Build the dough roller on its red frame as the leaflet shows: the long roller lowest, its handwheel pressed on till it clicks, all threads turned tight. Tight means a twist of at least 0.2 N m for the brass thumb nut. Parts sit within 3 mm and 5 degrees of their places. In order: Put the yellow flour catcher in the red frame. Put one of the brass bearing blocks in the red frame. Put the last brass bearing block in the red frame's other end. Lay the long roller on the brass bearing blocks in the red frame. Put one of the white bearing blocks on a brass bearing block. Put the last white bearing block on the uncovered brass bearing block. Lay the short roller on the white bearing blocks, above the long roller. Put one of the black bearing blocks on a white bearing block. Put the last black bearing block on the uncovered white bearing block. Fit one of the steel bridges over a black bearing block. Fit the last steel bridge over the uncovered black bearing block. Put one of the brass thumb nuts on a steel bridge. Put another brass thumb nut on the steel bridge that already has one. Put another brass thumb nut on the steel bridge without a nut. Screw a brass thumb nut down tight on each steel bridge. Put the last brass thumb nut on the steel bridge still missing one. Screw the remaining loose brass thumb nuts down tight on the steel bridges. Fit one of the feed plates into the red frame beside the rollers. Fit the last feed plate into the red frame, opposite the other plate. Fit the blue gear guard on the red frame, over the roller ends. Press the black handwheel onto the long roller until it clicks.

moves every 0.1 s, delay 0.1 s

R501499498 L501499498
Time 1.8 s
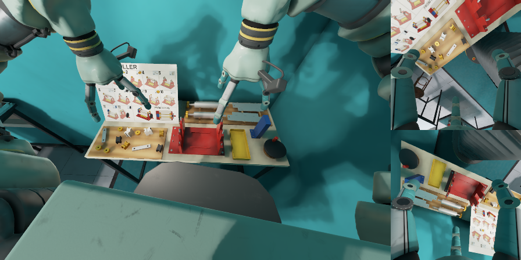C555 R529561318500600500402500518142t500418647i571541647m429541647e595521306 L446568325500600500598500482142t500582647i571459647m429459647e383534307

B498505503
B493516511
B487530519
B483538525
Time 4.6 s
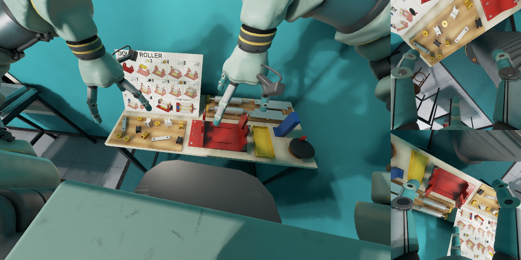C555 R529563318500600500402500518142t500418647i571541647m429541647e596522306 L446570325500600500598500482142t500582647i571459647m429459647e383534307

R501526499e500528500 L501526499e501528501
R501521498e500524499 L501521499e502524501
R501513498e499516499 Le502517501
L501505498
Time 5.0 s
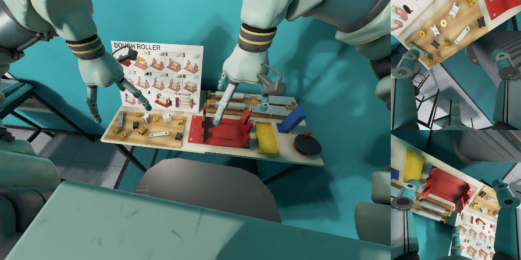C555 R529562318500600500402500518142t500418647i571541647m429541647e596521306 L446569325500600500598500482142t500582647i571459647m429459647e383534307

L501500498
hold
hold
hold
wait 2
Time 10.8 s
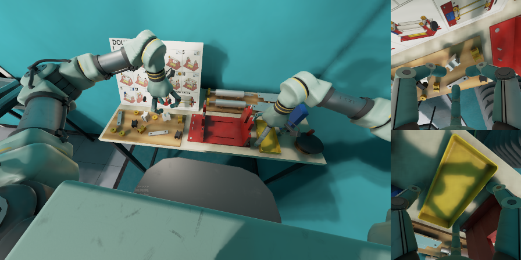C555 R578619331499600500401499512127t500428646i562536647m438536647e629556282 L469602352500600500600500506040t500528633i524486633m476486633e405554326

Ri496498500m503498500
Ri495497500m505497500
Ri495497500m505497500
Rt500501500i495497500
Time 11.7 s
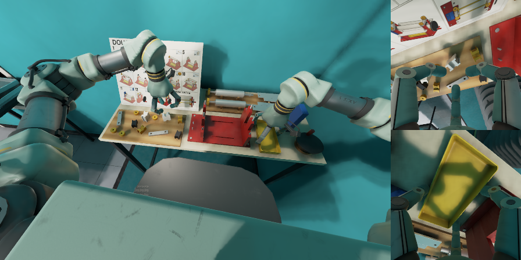C555 R578619331499600500401499512105t500436646i550530646m449530646e629556282 L469602352500600500600500506040t500528633i524486633m476486633e405554326

Rm505497500
Rt500508501i494496501m504497501
Rt500516501i485491500m511492500
Rt500522500i478487498m519487498
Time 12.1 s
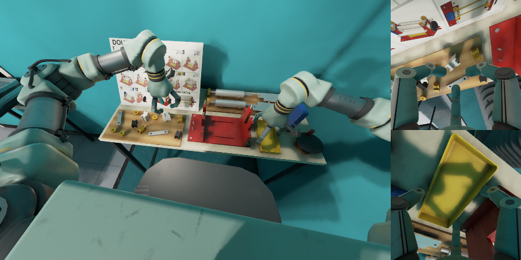C555 R578619331499600500401499512101t500436647i548529647m453528647e629556282 L469602352500600500600500506040t500528633i524486633m476486633e405554326

Rt500522499i481486497m519486497
Rt500526498i485484497m517484496
Rt500525498i492484497m510483497
Ri494482498m505483498
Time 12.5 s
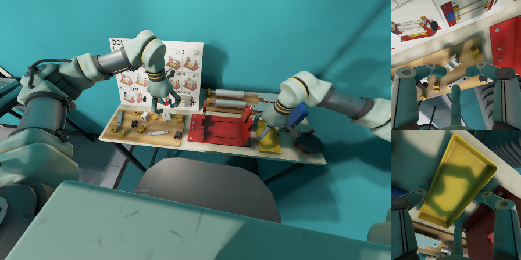C555 R578619331499600500401499512085t500437646i535528646m466527646e629556282 L469602352500600500600500506040t500528633i524486633m476486633e405554326

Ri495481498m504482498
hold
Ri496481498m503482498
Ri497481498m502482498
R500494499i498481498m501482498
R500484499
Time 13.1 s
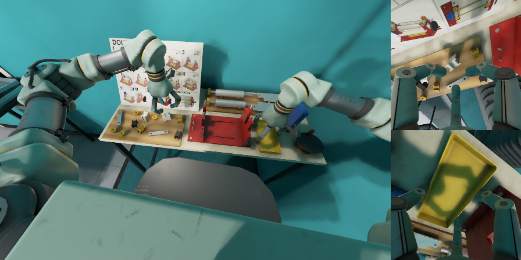C555 R578619331499600500401499512085t500436646i536526646m465525646e629556282 L469602352500600500600500506040t500528633i524486633m476486633e405554326

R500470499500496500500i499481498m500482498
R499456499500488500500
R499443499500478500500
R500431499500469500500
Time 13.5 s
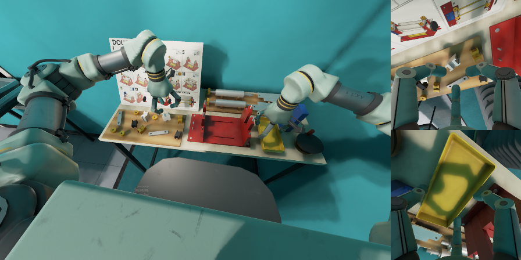C555 R578612331499600500400499509086t500435645i537525646m464524646e629552282 L469602352500600500600500506040t500528633i524486633m476486633e405554326

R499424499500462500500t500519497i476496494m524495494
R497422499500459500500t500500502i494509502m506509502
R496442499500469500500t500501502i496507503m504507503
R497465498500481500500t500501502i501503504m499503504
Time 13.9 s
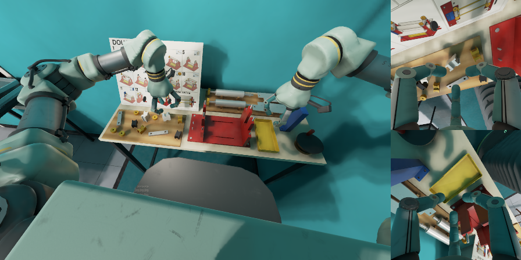C555 R578591331499600500404499473039t500468645i522510643m477510643e629538282 L469602352500600500600500506040t500528633i524486633m476486633e405554326

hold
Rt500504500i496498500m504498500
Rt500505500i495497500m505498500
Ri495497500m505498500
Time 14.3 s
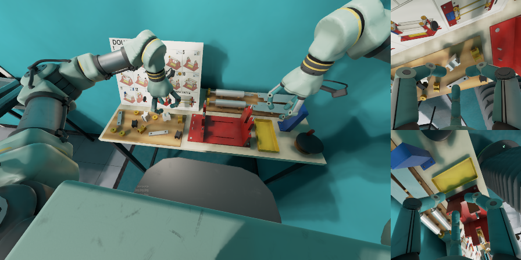C555 R577582331499600500409499458041t500469646i524513647m476513647e628532282 L469602352500600500600500506040t500528633i524486633m476486633e405554326

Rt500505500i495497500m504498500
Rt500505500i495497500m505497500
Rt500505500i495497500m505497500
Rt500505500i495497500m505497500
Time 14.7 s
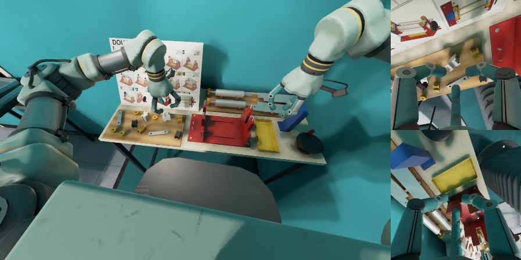C555 R577582331499600500409499457029t500475646i518510647m482511647e628532282 L469602352500600500600500506040t500528633i524486633m476486633e405554326

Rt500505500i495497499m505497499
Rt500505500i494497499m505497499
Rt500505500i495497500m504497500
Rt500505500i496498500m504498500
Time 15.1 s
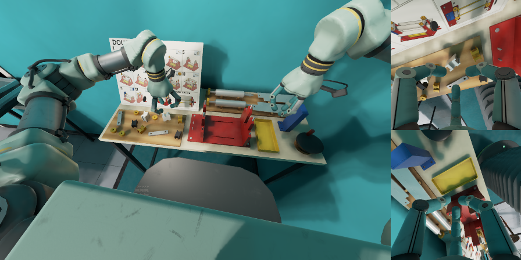C555 R577582331499600500409499458015t500481646i512506647m488507646e628532282 L469602352500600500600500506040t500528633i524486633m476486633e405554326

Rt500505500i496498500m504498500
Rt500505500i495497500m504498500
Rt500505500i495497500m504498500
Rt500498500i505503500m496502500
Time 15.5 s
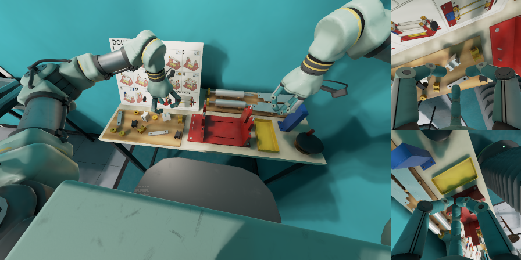C555 R577582331499600500409499458004t500488646i507504647m492505647e628532282 L469602352500600500600500506040t500528633i524486633m476486633e405554326

R499506499500505500500t500488500i513508499m488507500
R499515500500512500500t500480500i520512499m481511500 L499499498
R499528502500522500500t500476500i524514500m477513500
R499538503500530500500t500475500i525514500m476514500
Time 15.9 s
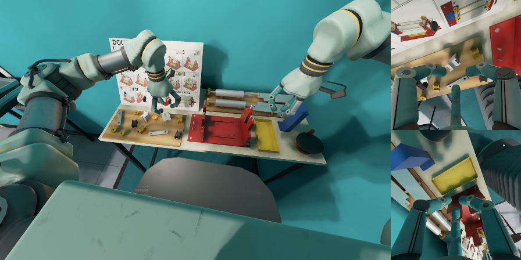C555 R577584331499600500408499461026t500478647i517510646m482510647e628533282 L469602352500600500600500506040t500528633i524486633m476486633e405554326

R499544503500535499500t500474500i525514500m476514500
R499545503500535499500t500474500i524514500m476514500
R499540502501529499500t500475500i523514500m477514500
R499533501501521500500m485509499
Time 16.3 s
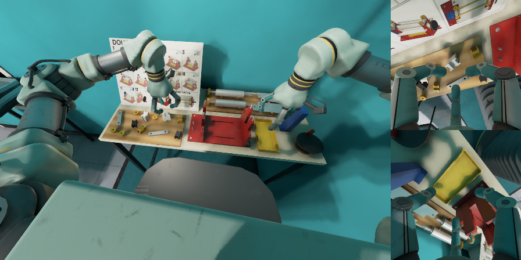C555 R577596332500600500400500494094t500444647i547527647m453527648e628542283 L469602352500600500600500506040t500528633i524486633m476486633e405554326

R499524500m492505499
R499516500
R500508499
hold
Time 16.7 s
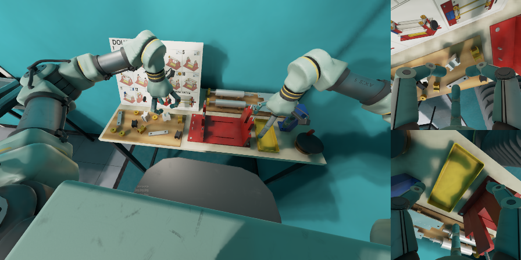C555 R577606333500600500401500512128t500428647i562536647m438536647e628549284 L469602352500600500600500506040t500528633i524486633m476486633e405554326

R500500499500500500500
hold
hold
R500509499
R500519499500501500500
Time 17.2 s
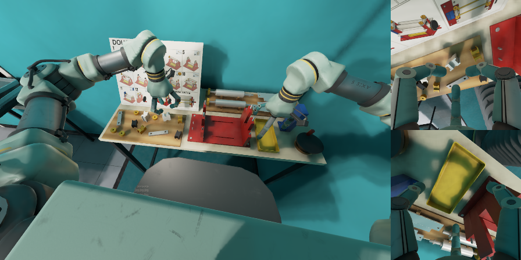C555 R577607333500600500401500512128t500428647i562536647m438536647e628550284 L469602352500600500600500506040t500528633i524486633m476486633e405554326

R500529498
R500531498
R500526499
R500519499
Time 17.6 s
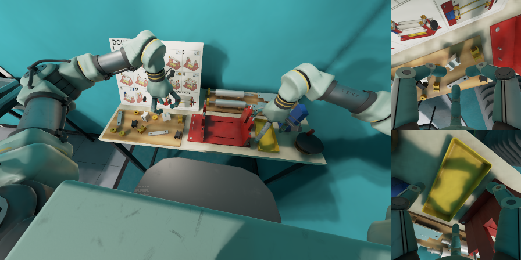C555 R577615333500600500401500513128t500428647i562536647m438536647e628554283 L469602352500600500600500506040t500528633i524486633m476486633e405554326

R500510499
hold
hold
Rt500505500i498498500m503498500
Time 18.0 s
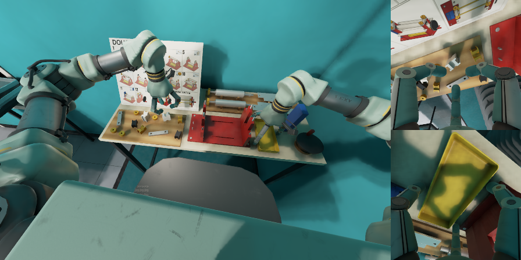C555 R577619333500600500401500513128t500428647i562536647m438536647e628557283 L469602352500600500600500506040t500528633i524486633m476486633e405554326

Ri497498500m504498500
Rm504498500
Rt500502500i497498500m504498500
Ri497498500m504498500
Rt500502500i497498500m504498500
Rt500502500i497498500m504497500
Rt500503500i497498500m504497500
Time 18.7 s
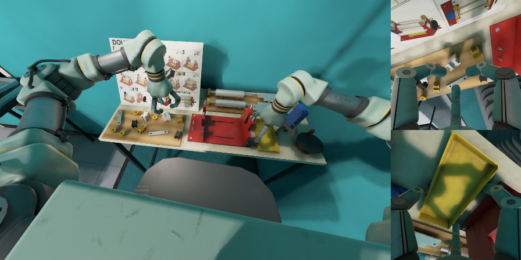C555 R577619333500600500401500513113t500435647i556532647m446532647e628557283 L469602352500600500600500506040t500528633i524486633m476486633e405554326

Rt500503500i497498500m504497500
Rt500503500i497498500m504498500
Rt500498500i496498500m499500500
Rm499500500
Ri496498500
Ri496498500
Ri496498500
Ri496498500
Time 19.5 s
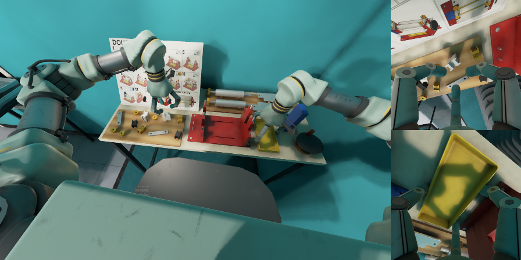C555 R577619333500600500401500513107t500434647i549529647m448530647e628557283 L469602352500600500600500506040t500528633i524486633m476486633e405554326

Ri496497500
Rt500510500i493495500m508495500
Rt500518500i486491499m517490500
Rt500523499i479487497m523486498
Ri481485496m517487498
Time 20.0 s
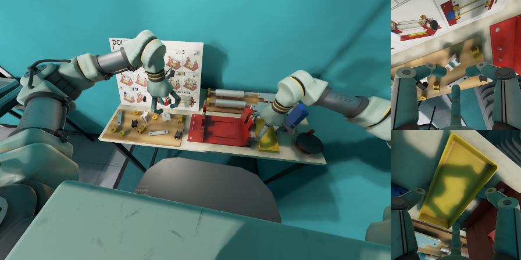C555 R577619333500600500401500513098t500437647i544528647m454528647e628557283 L469602352500600500600500506040t500528633i524486633m476486633e405554326

Rt500526498i484483496m513486497
Rt500524499i492482497m507485498
Ri494481497m506484498
hold
Ri495480497m504483498
hold
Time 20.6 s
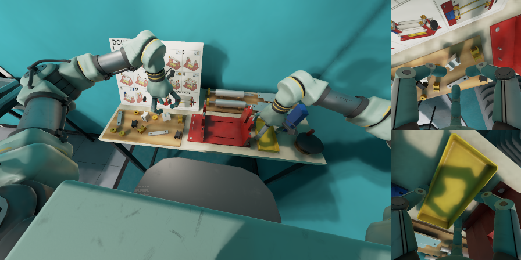C555 R577619333500600500401500513086t500437646i535526646m463527646e628557283 L469602352500600500600500506040t500528633i524486633m476486633e405554326

R500493499i496480497m503484498
R500481499
R500465499500494500500i497479497m501484498
R499448499500484500500
R499433499500472500500i497480497m500483498
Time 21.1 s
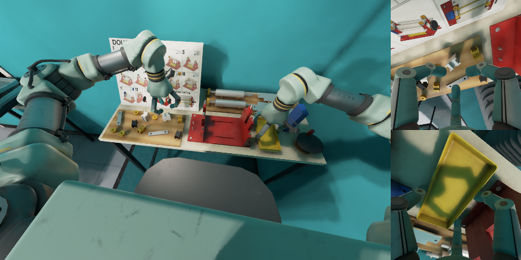C555 R577615332500600500401500513086t500436646i535525646m463526646e628555283 L469602352500600500600500506040t500528633i524486633m476486633e405554326

R499421499500463499500
R496415499500456499500m499483498
R490415499499452499500
R474426499499449500500i487488496m513489497
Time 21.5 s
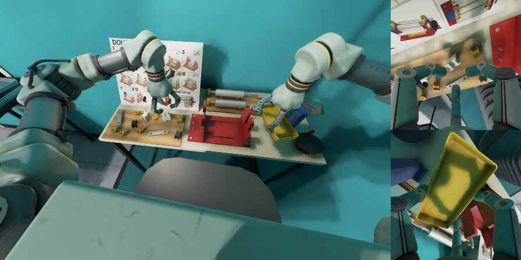C555 R577594333500600500402500479086t500435646i535525646m463525646e627540284 L469602352500600500600500506040t500528633i524486633m476486633e405554326

R453444500499448500500
R433467500499448500500
R420487501500449499500i490484497m509487498
R416504501500452500500i491483497m505487498
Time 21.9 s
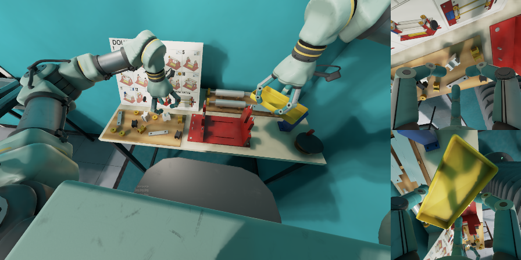C555 R566574333500600500428500431082t500437646i532528645m468526646e619525289 L469602352500600500600500506040t500528633i524486633m476486633e405554326

R419516501500455500500
R431524500499462500500i492482497m504486498
R446526499500469500500
R464524499500479501500i493481497
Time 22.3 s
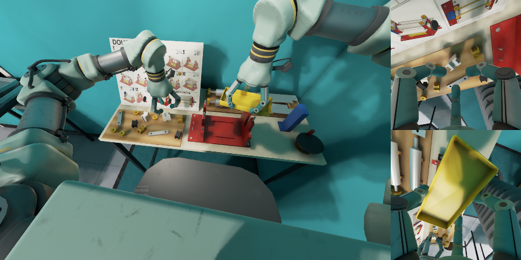C556 R541577334501600499470500405082t500437646i532527645m468526646e603523302 L469602352500600500600500506040t500528633i524486633m476486633e405554325

R480519499 L501498499
R492513498500495501500
hold
Rt500525499i494480497m503486498
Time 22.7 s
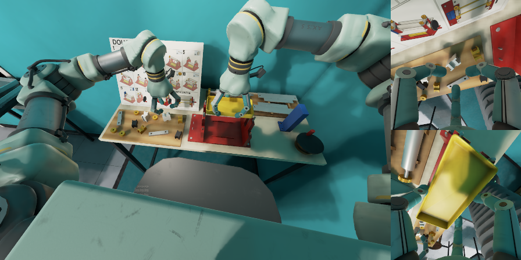C556 R532584334501600499488499401082t500436646i532527645m468526646e596527307 L469602352500600500600500506040t500528633i524486633m476486633e405554325

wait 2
R501499499
hold
Ri494480497m501486499
hold
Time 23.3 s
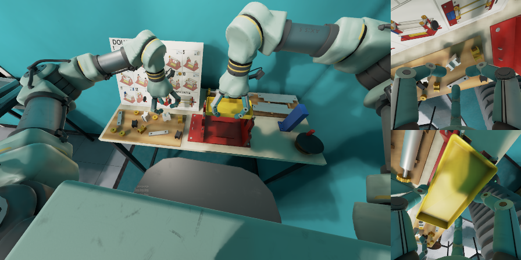C555 R531585334501600499488499401082t500436646i532526646m468525646e596528307 L469602352500600500600500506040t500528633i524486633m476486633e405554325

hold
R501501497501500501500
R502504496501499501500i495479497m501486499
R502507496
R502509497501499501500
R502511498
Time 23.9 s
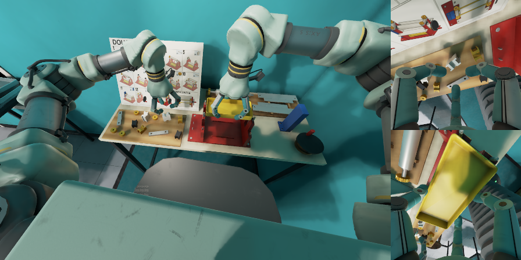C555 R532586333500600500489500401082t500436646i533526646m468525646e597529307 L469602352500600500600500506040t500528633i524486633m476486633e405554326

R501513499i496479497m499486499
R501517499
R500521499
R500526499
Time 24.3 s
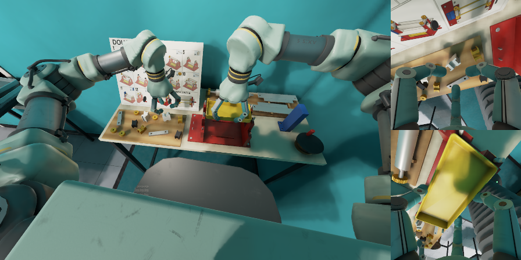C555 R532590333500600500489500401082t500435646i533526646m468525646e598532307 L469602352500600500600500506040t500528633i524486633m476486633e405554326

R500529499
R501531498
R501532498
R501533498
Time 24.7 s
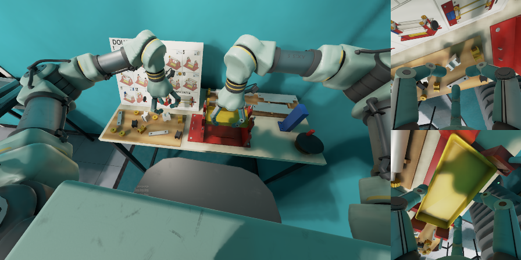C555 R532599333500600500489500401082t500435646i533526646m468525646e598538308 L469602352500600500600500506040t500528633i524486633m476486633e405554326

R500533498m498486499
R500532499
R500531499
R500525499
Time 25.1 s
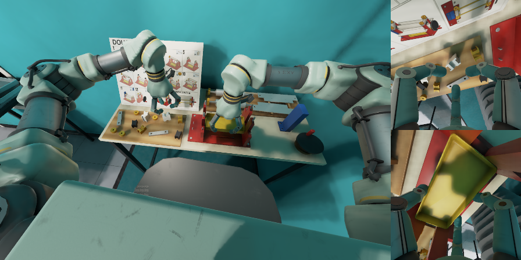C555 R532610333500600500489500401082t500435646i533526646m468524646e598545308 L469602352500600500600500506040t500528633i524486633m476486633e405554326

R501518499
R501510499i496480497m497485499
hold
hold
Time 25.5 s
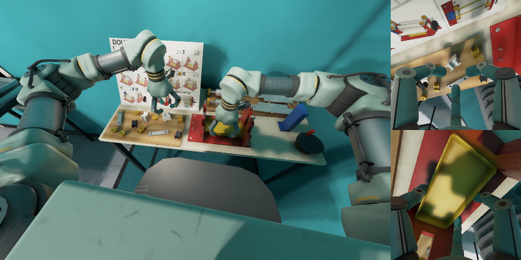C556 R532617333500600500490500401082t500435646i532526646m467524646e598549308 L469602352500600500600500506040t500528633i524486633m476486633e405554325

hold
R500499499
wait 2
Rt500513501i497492499m500495500 L510497497
Rt500501500i499500500m500500501 L521495496
Rt500499500i501501500m498501500 L534497495
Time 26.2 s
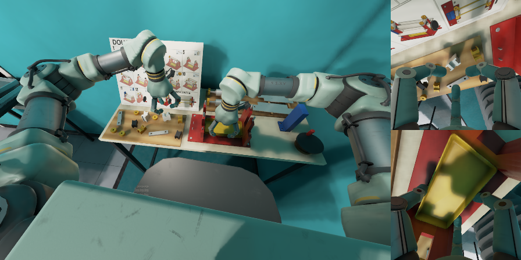C555 R532617333500600500490500401083t500435646i532526646m467524646e598550308 L470602352500600500600500506040t500528633i524486633m476486633e405554326

Rt500497500i503500500m497501500 L540501494
Rt500497500i504501500m496501500 L533511495
Rt500495500i513504500m488504500 L521518496
Rt500490500i523508501m477509500 L509519498
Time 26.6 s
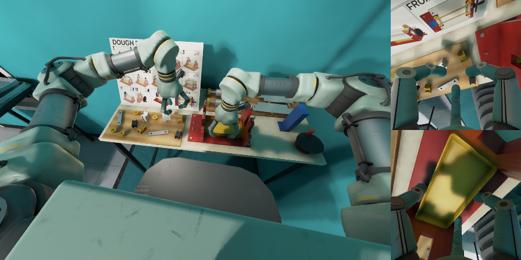C555 R532617333499600500489500401089t500431645i534528646m465526647e597550308 L480602351500600500600500506040t500528633i524486633m476486633e414554330

R500497499t500494501i521506501 L502515498
R500486499t500501501m487504499 L500508499
R500474499t500506501
R501460499t500507501m498500500
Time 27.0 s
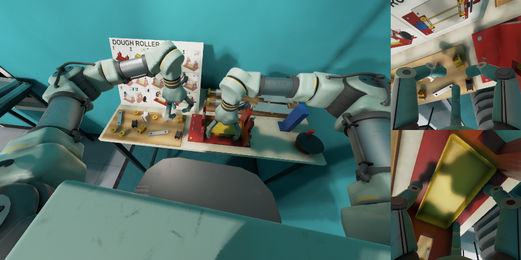C556 R532617333500600500489500401123t500424646i557534647m443534647e598549308 L482608350500600500600500506040t500528633i524486633m476486633e416558330

R500452498t500505500
R500447498i501499500
R500445498
R502445499
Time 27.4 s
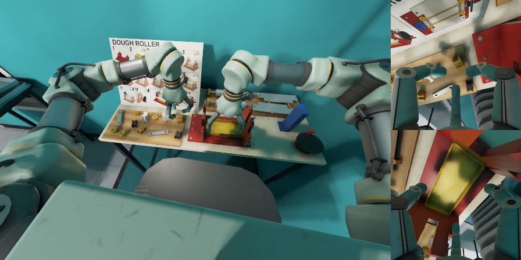C556 R532604333499600501489501401120t500432647i558534647m441534647e598541308 L482608350500600500600500506040t500528633i524486633m476486633e415558330

R506446501t500504500i497499500m503498500
R516448505t500512500i491495500m510494500
R528450511i491495500m510494500
R545455518t500508500i491494500m510494500
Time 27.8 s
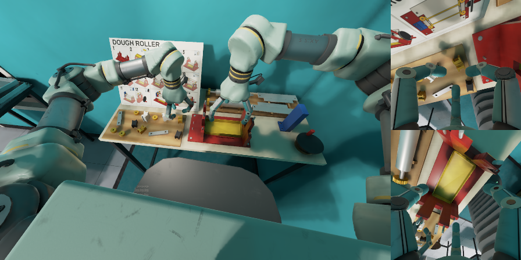C555 R533587333500600501490501401111t500437647i555532647m445532647e598529306 L482608350500600500600500506040t500528633i524486633m476486633e416558330

R560460524t500504500i491494500m510494500
R572469529t500504500i490494500m510494500
R578476532500501500500t500505500i490495500m510494500
R580484533t500507500i496498500m504497500
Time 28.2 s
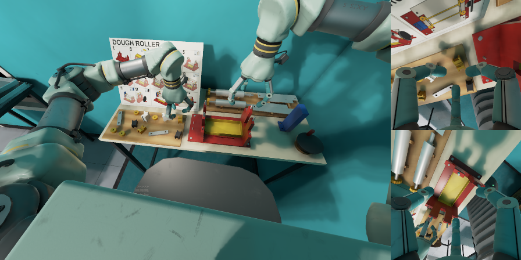C555 R549574341499600500489500401086t500446647i543525647m458525647e606521299 L482608351500600500600500506040t500528633i524486633m476486633e416558330

R581488533t500508500i496498500m504498500
R581491533t500501500
R581491533t500505499i489494498m511494498
R578492532500501499500t500505500i498499500m501499500
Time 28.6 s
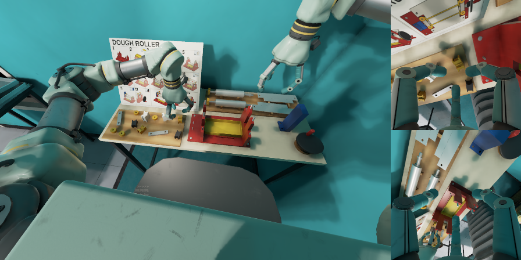C555 R574570351499600500489500401073t500453647i538522647m463521647e613518292 L482608351500600500600500506040t500528633i524486633m476486633e415558330

R573492530
R561493525t500503501
R549494520t500501500
R534495513
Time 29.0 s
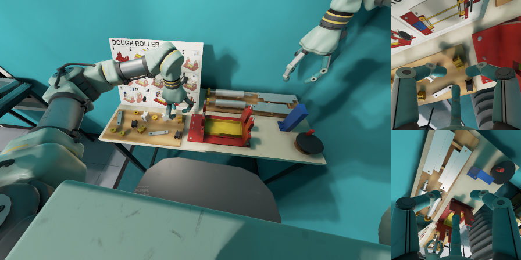C555 R597568361499600499488499401066t500458647i535520647m465520647e612517292 L482608350500600500600500506040t500528633i524486633m476486633e415558330

R521497508
R511498504
R504498501501500499500
hold
